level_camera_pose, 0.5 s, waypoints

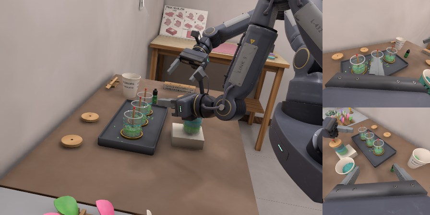R 117 321 1112, -53 62 -59, -75 0 67, 100. L 46 336 842, -76 27 60, 62 1 78, 0. Base. Camera 462, 5 39 92, 99 -12 0
R529580528447562441425500567100 L512584460424527560562501578000 B500500500

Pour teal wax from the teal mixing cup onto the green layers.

R551584512467559426409500541100 L511584460
